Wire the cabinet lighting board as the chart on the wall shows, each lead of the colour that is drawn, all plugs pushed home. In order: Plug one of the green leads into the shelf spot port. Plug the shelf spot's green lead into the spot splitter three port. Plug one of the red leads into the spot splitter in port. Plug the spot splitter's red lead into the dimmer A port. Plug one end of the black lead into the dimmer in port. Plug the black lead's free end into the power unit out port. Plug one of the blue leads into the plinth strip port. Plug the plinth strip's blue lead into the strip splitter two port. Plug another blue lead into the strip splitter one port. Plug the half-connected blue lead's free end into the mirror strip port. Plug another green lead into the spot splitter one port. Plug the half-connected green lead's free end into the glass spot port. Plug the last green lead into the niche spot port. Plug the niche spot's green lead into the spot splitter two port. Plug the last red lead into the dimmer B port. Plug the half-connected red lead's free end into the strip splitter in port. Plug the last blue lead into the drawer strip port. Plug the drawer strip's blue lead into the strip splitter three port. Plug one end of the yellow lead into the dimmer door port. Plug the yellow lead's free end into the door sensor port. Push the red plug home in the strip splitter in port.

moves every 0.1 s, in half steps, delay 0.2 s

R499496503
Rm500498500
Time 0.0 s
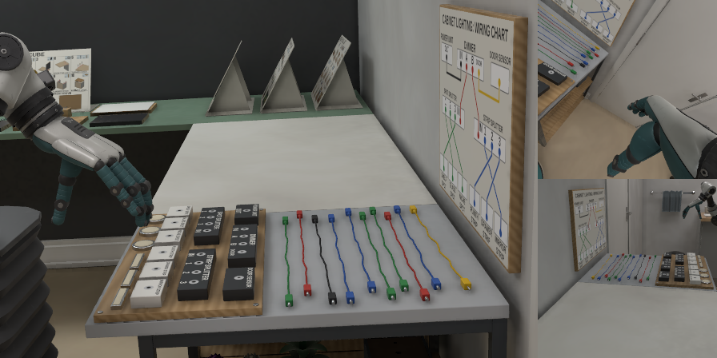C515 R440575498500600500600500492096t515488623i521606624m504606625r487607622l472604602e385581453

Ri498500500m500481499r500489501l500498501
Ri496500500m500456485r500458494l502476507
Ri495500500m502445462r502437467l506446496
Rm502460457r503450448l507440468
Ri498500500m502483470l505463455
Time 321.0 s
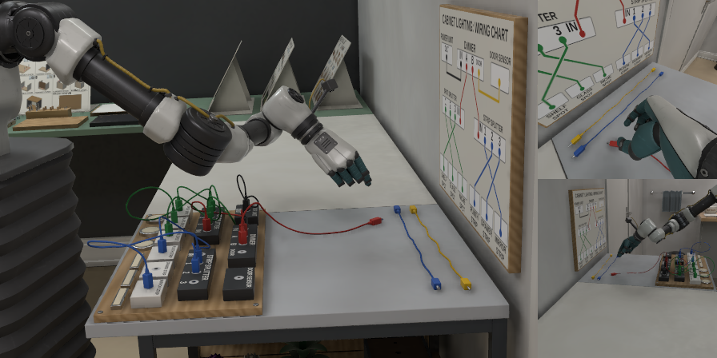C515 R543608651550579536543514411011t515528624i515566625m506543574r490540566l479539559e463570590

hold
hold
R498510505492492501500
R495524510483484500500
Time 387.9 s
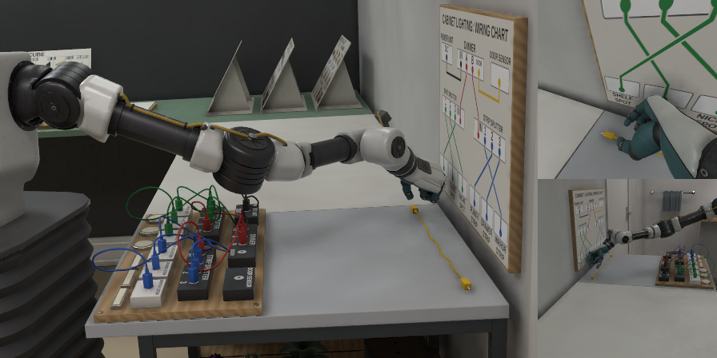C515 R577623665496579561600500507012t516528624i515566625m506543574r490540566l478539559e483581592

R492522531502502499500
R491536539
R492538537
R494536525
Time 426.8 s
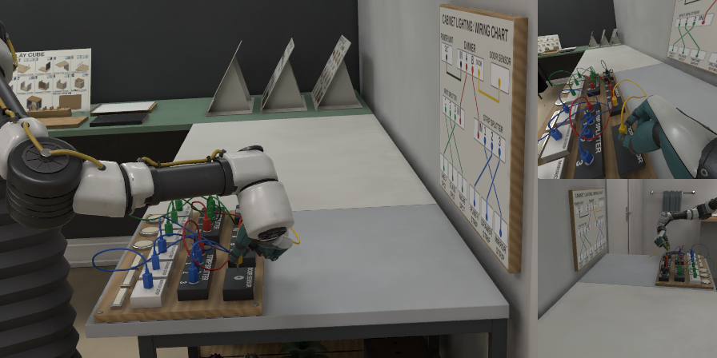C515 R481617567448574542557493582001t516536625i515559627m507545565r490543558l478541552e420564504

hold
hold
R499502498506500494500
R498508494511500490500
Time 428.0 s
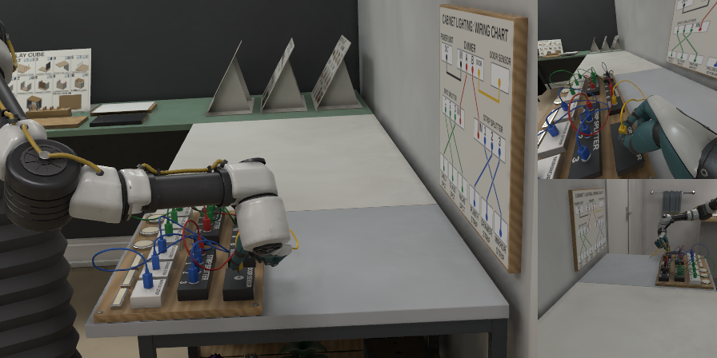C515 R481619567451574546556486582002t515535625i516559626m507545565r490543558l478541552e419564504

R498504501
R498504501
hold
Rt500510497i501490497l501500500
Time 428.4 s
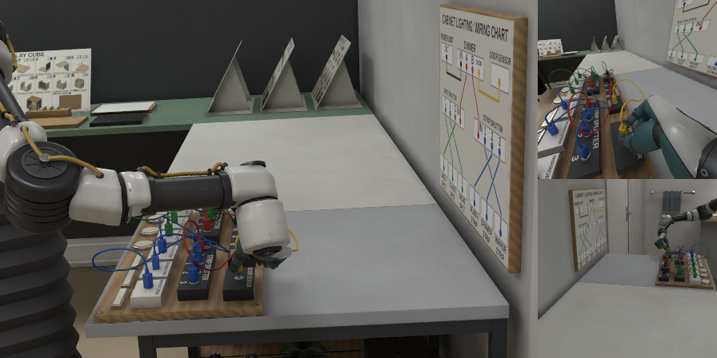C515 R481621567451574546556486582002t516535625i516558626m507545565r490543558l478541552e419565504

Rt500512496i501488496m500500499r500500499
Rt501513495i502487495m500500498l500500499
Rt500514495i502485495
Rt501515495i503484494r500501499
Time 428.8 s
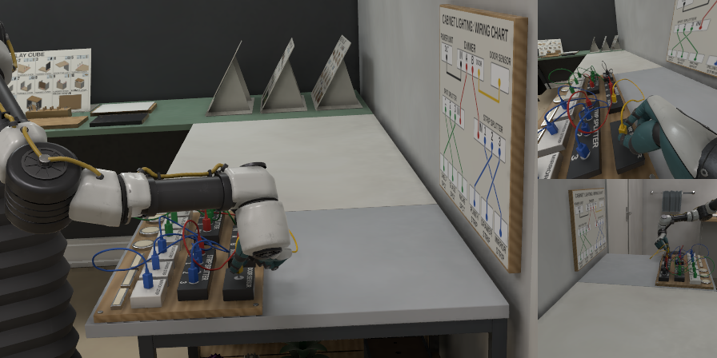C515 R481621566451574546556486582001t516536625i516559626m507545565r490542557l478541552e419566505

Rt501516495
hold
Ri502484494
R499500503t501523491i503477490
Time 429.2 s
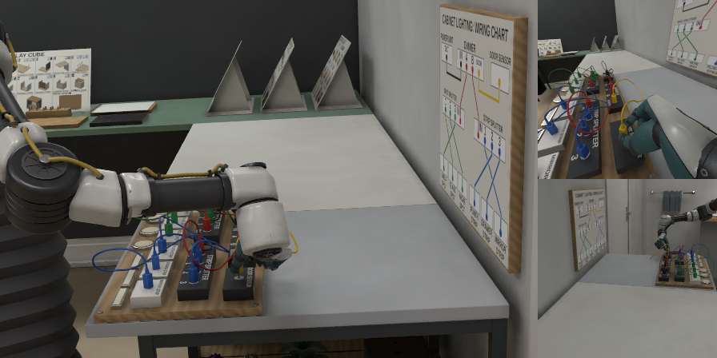C515 R481621566451574546556486582001t516536624i516558626m507545563r490543556l478541551e419566505

R497504503t502526489i504474488
R497506503t502527489i504473488
R498508505t502526489
R497510503
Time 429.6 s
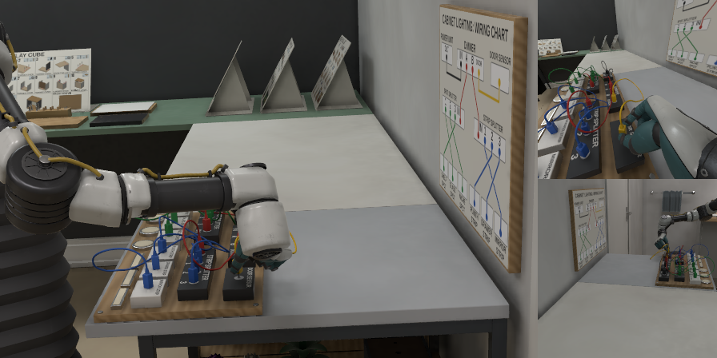C515 R481621566451574546556486582000t516536624i519558626m507545563r490543556l478541551e419566505

R498512501
R497512499
R497514499
R496516501
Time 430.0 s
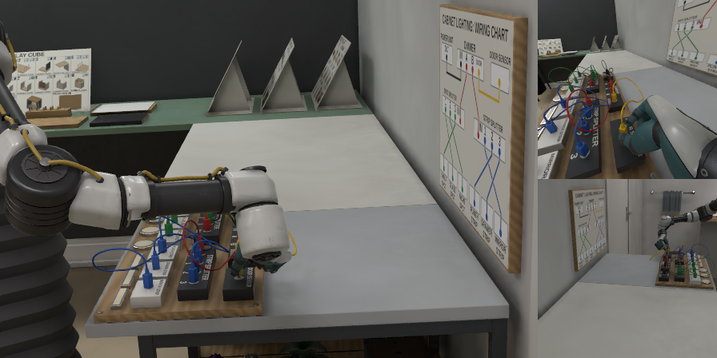C515 R480622567451574546556486582000t516537624i516558626m507545563r490543556l478541551e419567506

R496518501
R497514503
R494508502t499523490i505471487
R494508500
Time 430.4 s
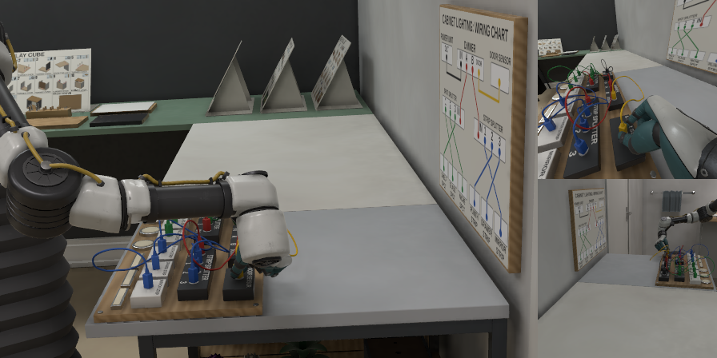C515 R481624566451574547556486582000t518538624i515559627m507545563r490543556l478541551e419568507

hold
R496508499
hold
hold
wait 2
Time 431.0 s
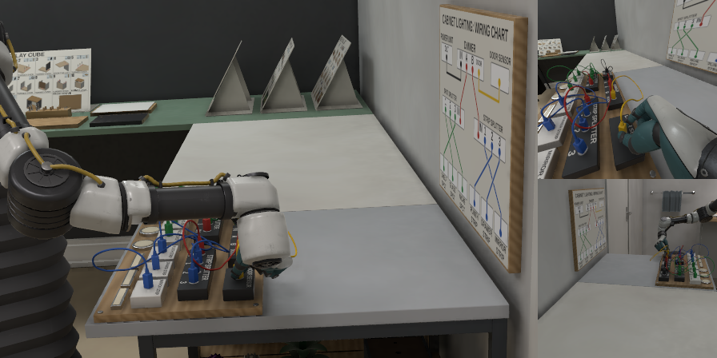C515 R481625566451574547556486581000t518538624i517559627m507545563r490543556l478541551e419568507

Rt497522491i504471486
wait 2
R498502501t498512496i502484495
R498498501t501500500i501500500
R498496501t501498500i501502500
Rt500496500i500504500
Rt499491500i499507499m500500502r500499502l500500501
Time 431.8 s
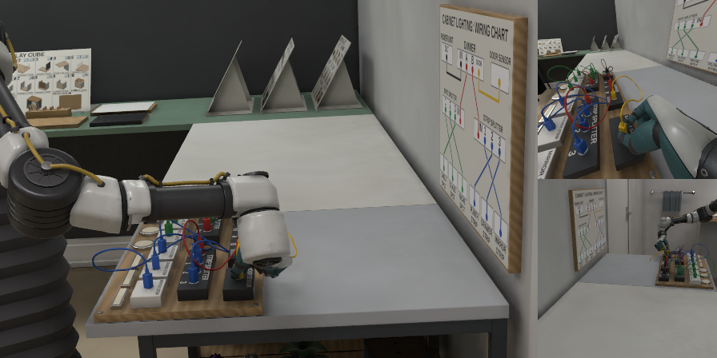C515 R481624566451574546556486582001t518537624i516561627m507545563r490543556l478541551e419568507

R499496503t498492500i499506498m500499505r500498505l501499504
Rt497495500i499502499m500499504r500499504l500499503
R500492500t496496501m499499507r500497504l501498505
R509470490i500498500m500500503r500498504l500500503
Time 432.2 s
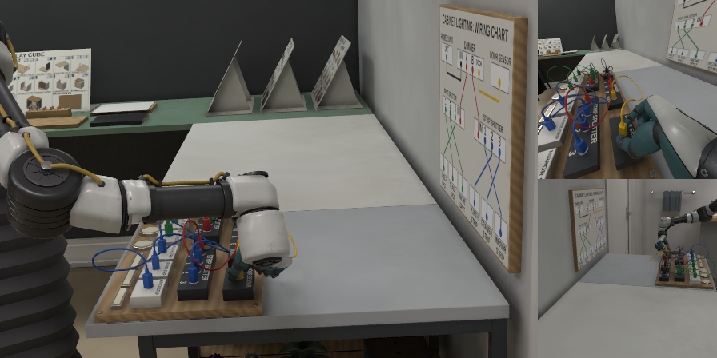C515 R481624566451574546556486582011t518530624i516568625m507544567r490542560l478541554e419568506

R520442480499500498500i500498500m500500502l500500503
R525404481496498495500m500500502r500500502l500500502
R522376484488496491500t501501500r500500502
R524362485481494488500m500500502
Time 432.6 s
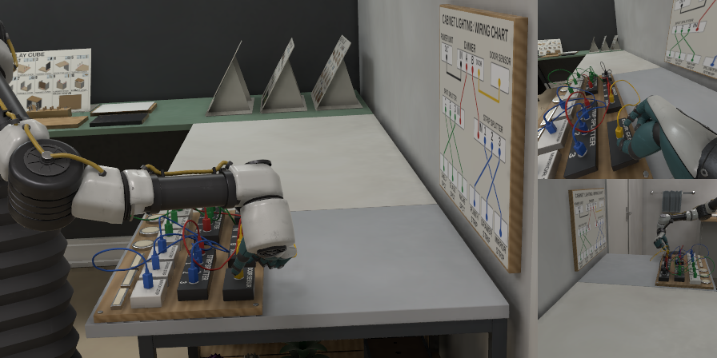C515 R483618564452574546556486582013t514527625i515566626m507543571r490540564l478540558e420565505

R534366482478496485500m500500502r500501501l501500501
R553398470477500483500
R564438460481504483500
R566470459486506486500
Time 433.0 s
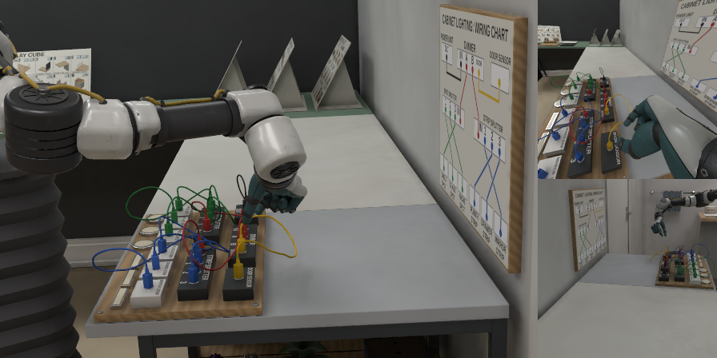C515 R489594560457583535553491585012t515527625i515566626m507543573r490540566l479540559e425544496

R554488466490504491500
R530496483
R509498495
hold
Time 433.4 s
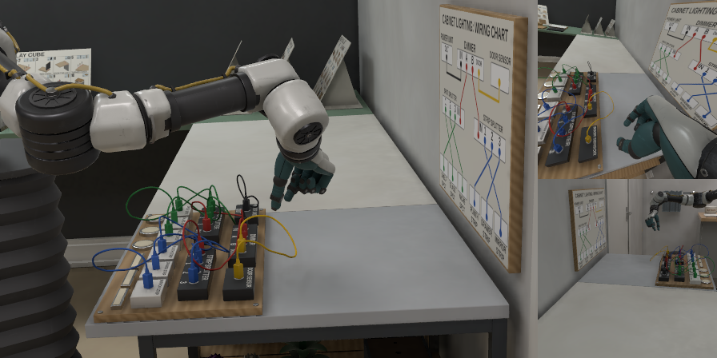C515 R502588552465589528554495584012t515527625i515566626m507543574r490540566l479540559e428544499

hold
hold
hold
R494472506498502501500
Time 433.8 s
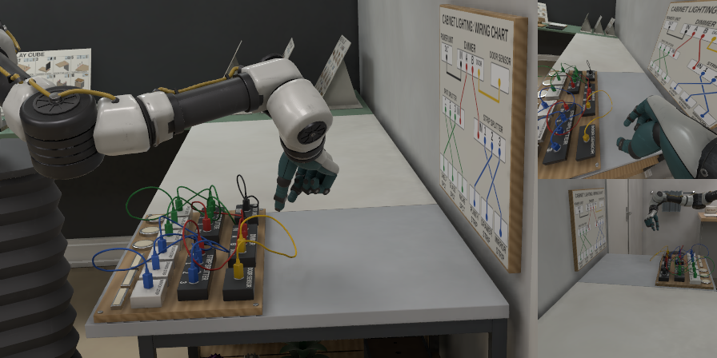C515 R502588552465590528554495584012t515527625i515566626m507543574r490540566l479540559e429546500

R486448515495504504500
R469440539491506510500
R449452560486508515500
R438468577485510516500
R433480581485512516500
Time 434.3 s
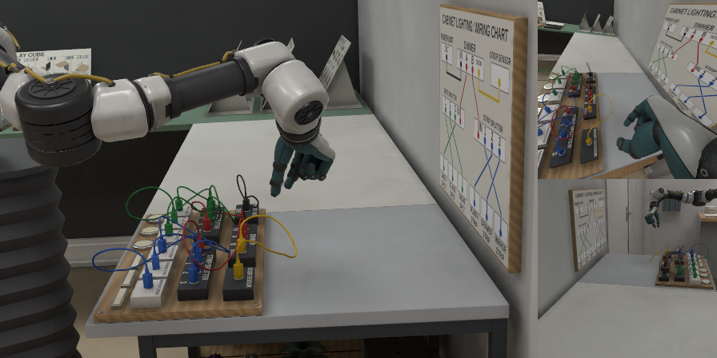C515 R500582554464589526556499583012t515527625i515566626m507543574r490540566l479540559e429540498

R432490584488514513500
R432496584489516510500
R434504583492518507500
R433516581498522505500
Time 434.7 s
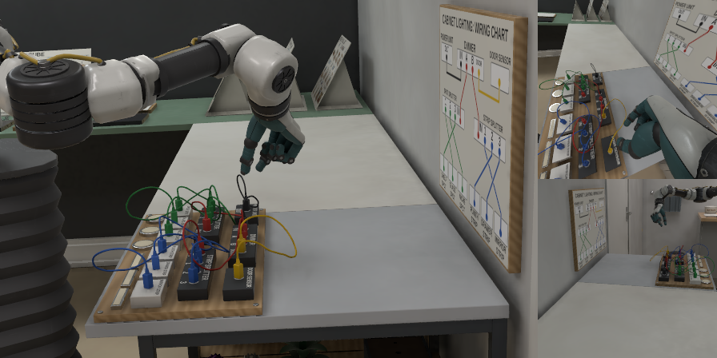C515 R488578569456588520562513578012t515527625i515566626m507543574r490540566l479540559e428535495

R434538577504526505500
R437556569510530505500
R449570554517534505500
R458576538522534501500
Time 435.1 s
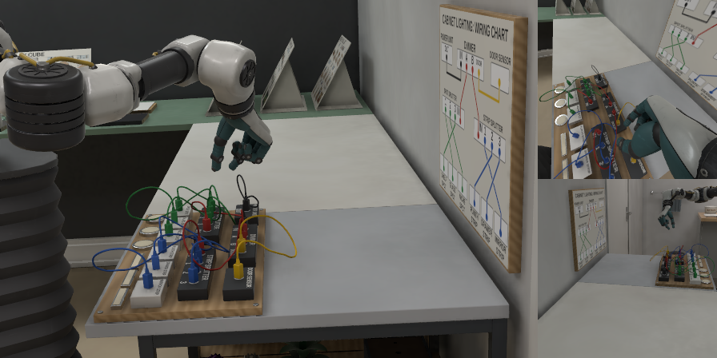C515 R475581584456587524571518568012t515527625i515566626m507543574r490540566l479540559e426537494

R470572523527532497500
R474560516527526493500
R478554510527522493500
R480554509521518495500
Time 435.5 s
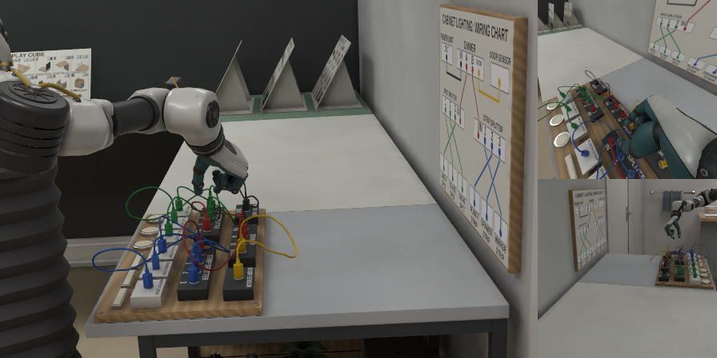C515 R467595592462582544584511553012t515527625i515566626m507543574r490540566l479540559e418543492

R486552509516512497500
R491546512
R494540513502502499500
R496534512
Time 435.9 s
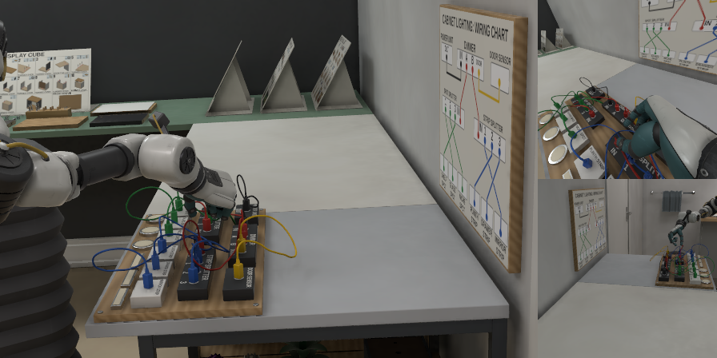C515 R464605594471575559590500544012t515527625i515566626m507543574r490540566l479540559e403561493

R499520509
hold
hold
R499498503
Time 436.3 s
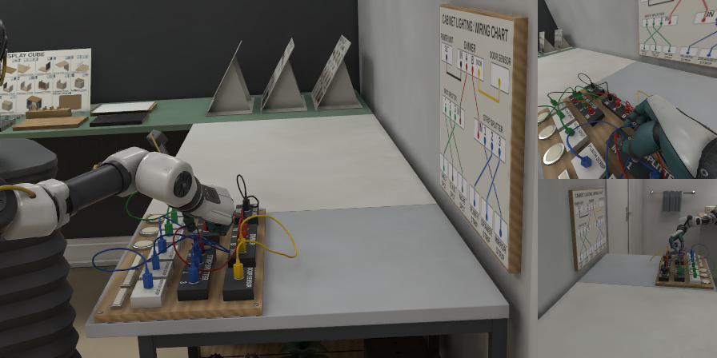C515 R463612596472574561590500543012t515527625i515566626m507543574r490540566l479540559e396573500

R499498503
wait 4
R501498504
hold
hold
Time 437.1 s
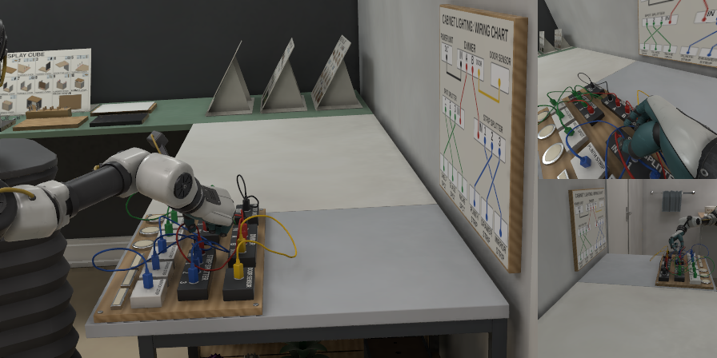C515 R463612596472575560590500543012t515527625i515566626m507543574r490540566l479540559e396573500

hold
R497514510
R493528517
R491534522501500502500
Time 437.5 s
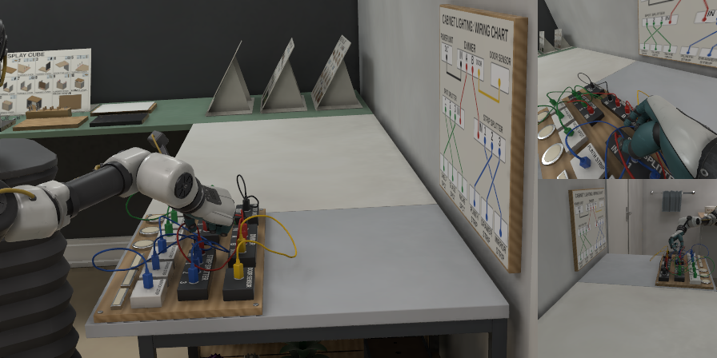C515 R463612596472575560590500543012t515527625i515566626m507543574r490540566l479540559e396574501

R493526522
R495514515
hold
hold
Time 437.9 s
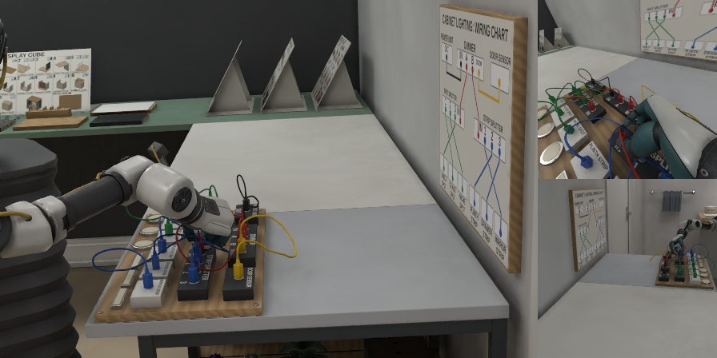C515 R462618599471574561590500543012t515527625i515566626m507543574r490540566l479540559e390583509

hold
Rt500506500i500495500
hold
Rt500506500i501494500
Rt500506500i501494500
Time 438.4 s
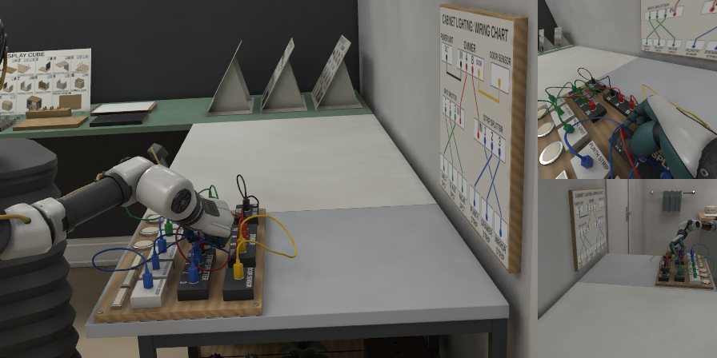C515 R461618599471574561590500543008t515530625i515563626m507543574r490540566l479540559e389584510

Rt500506500i501494500
Rt499506500i500494500
Rt499501499i500494499
Rt500502499i500496499
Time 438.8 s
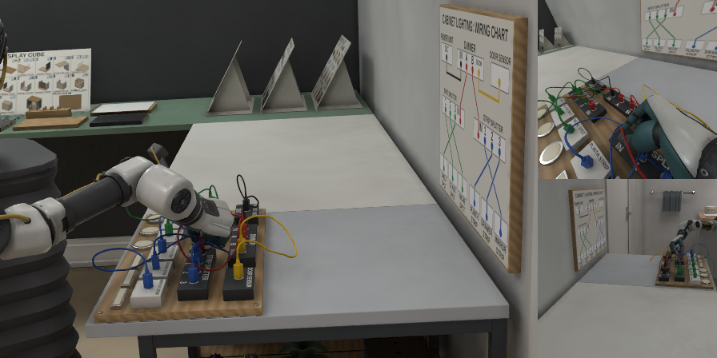C515 R461618599471574561590500543000t515537625i516556626m507543574r490540566l479540559e389584510

Rt501511497i502491497m500500499l500500499
Rt502519494i503485494m500500497r500500497l500500497
Rt502523492i503481492
Rm500500497r500500497
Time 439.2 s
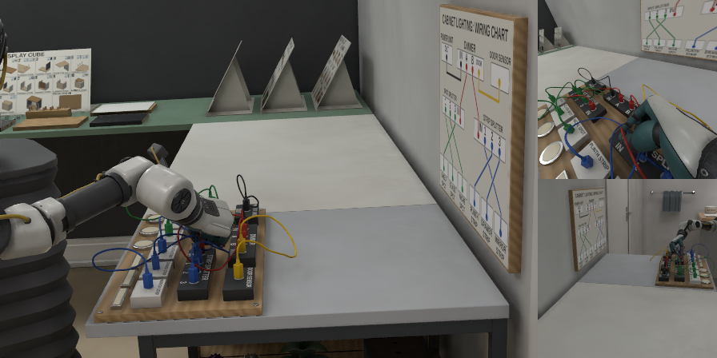C515 R461618599471574561590500543000t515538625i517554626m507543573r490540566l479540559e389584510

R499500503m500500497r500500497l501501498
R499504504t502515494i498484493m500500497l501501498
R499506504t501509497i496489496m500500497r500500497l500500498
R499508503t501507498i497491497m500501498r500501498l500500498
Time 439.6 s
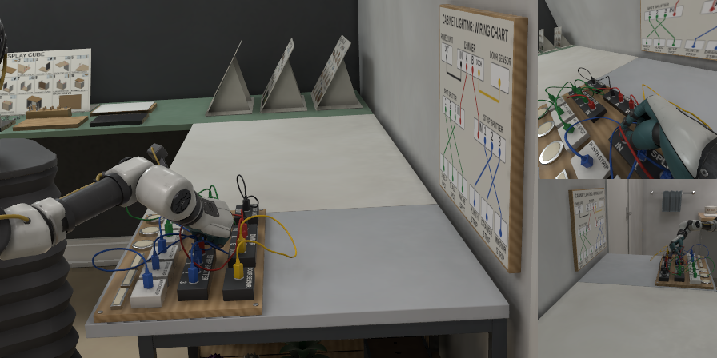C515 R461618599471574560590500543000t515543624i522554626m507543569r490540561l479540556e389584510

R499510503
R499512503m500500501r499501501l500500501
R499514503
R497514503
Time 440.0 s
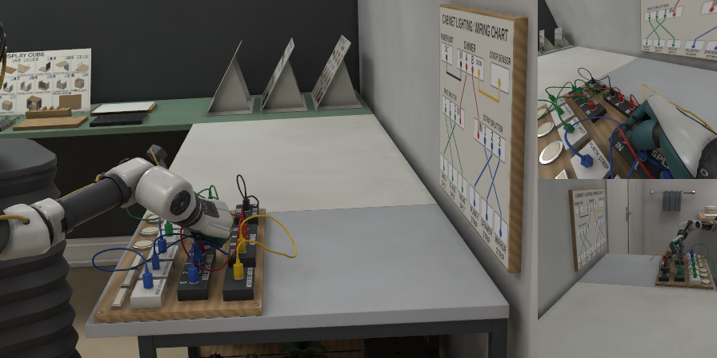C515 R461619599471574561590500543000t517542624i517552626m507544567r491541559l479540553e389584510

R497516503
hold
Rm500500501r500500501
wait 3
R499508503t498506498i501495498m500500501l501500501
R501500502t498498499i500502499m500500503r500500502l500500502
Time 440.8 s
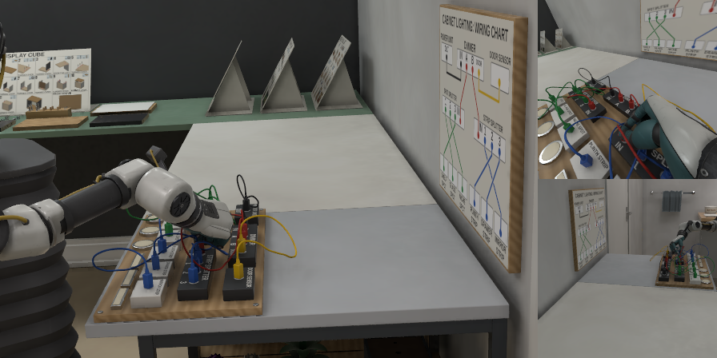C515 R461619599471574561590499543000t518542624i517552626m507543569r490541561l478540555e389584510

R501498504t498489500i499511500m500500505
R499498504t498486500i499513500r500500502l500500502
Rt498486500i499512500r500500502
R499496503t499492500i499505500r500500502l500500501
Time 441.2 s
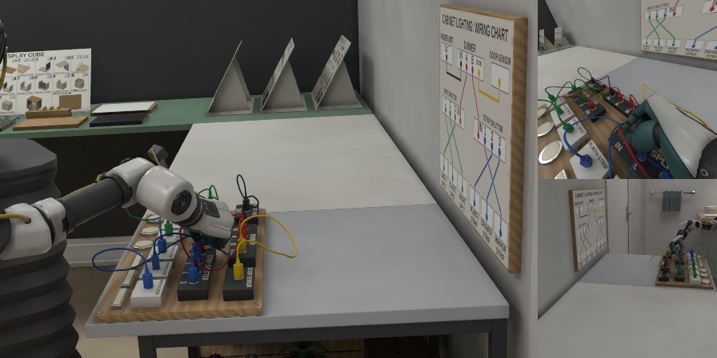C515 R462619599471574561590500543000t516537624i516558625m507543573r490541563l478540557e390583510

Rt499498500l500500501
Rt500501500r500499501
R499502504r500499501l501499501
R499508504
